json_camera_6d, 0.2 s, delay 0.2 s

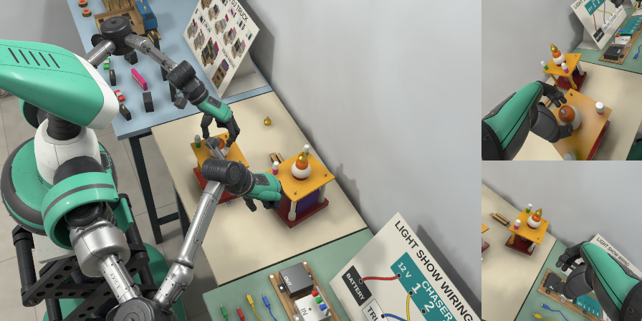R 50 104 1190, 0 64 77, 92 -30 25, 25, tips 14 27 125, 24 67 125, 6 67 125, -10 41 66, -21 39 59. L -63 -58 1432, -2 79 61, -99 -9 8, 42, tips 15 -18 124, 24 -76 126, 7 -75 125, -10 -40 65, -21 -39 59. Base. Camera 1265, 0 -64 -77
{"right": {"position": [0.050, 0.104, 1.190], "rotation": [-0.395, -0.706, 0.588, 0.919, -0.302, 0.254], "gripper": 0.025, "thumb": [0.014, 0.027, 0.125], "index": [0.024, 0.067, 0.125], "middle": [0.006, 0.067, 0.125], "ring": [-0.010, 0.041, 0.066], "little": [-0.021, 0.039, 0.059]}, "left": {"position": [-0.063, -0.058, 1.432], "rotation": [-0.117, 0.607, -0.786, -0.993, -0.090, 0.078], "gripper": 0.042, "thumb": [0.015, -0.018, 0.124], "index": [0.024, -0.076, 0.126], "middle": [0.007, -0.075, 0.125], "ring": [-0.010, -0.040, 0.065], "little": [-0.021, -0.039, 0.059]}, "base": [0.000, 0.000, 0.000]}

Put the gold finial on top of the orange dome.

{"right": {"position": [0.050, 0.104, 1.190], "rotation": [-0.395, -0.706, 0.588, 0.919, -0.302, 0.254], "gripper": 0.025, "thumb": [0.015, 0.026, 0.125], "index": [0.024, 0.067, 0.125], "middle": [0.006, 0.067, 0.125], "ring": [-0.010, 0.041, 0.065], "little": [-0.021, 0.039, 0.059]}, "left": {"position": [-0.058, -0.086, 1.450], "rotation": [0.051, 0.628, -0.776, -0.999, 0.027, -0.044], "gripper": 0.042, "thumb": [0.015, -0.018, 0.124], "index": [0.024, -0.076, 0.126], "middle": [0.007, -0.075, 0.125], "ring": [-0.010, -0.040, 0.066], "little": [-0.021, -0.039, 0.060]}, "base": [0.000, 0.000, 0.000]}
